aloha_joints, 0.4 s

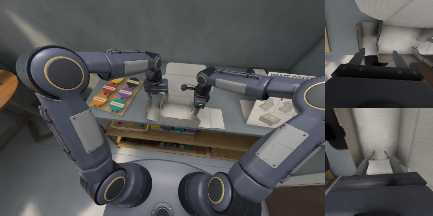R joints 11 36 36 99 -42 67 -45, 457 -129 81, -2 1 -100, 100 -2 -2, 62. L joints -22 29 -3 93 -13 63 25, 463 80 134, 0 -11 -99, -2 -99 11, 82. Torso joints 412. Base. Head 7 54. Camera 43 9 636, 58 7 -81, 12 -99 0
[-0.392, 0.509, -0.048, 1.623, -0.223, 1.102, 0.440, 0.74, 0.191, 0.627, 0.632, 1.719, -0.732, 1.176, -0.792, 0.56, 0.412, 0.000, 0.000, 0.000, 0.121, 0.949]

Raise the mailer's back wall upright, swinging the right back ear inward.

[-0.086, 0.493, -0.005, 1.735, -0.029, 0.923, 0.081, 0.74, 0.195, 0.643, 0.617, 1.733, -0.745, 1.158, -0.782, 0.58, 0.411, 0.000, 0.000, 0.000, 0.123, 0.949]
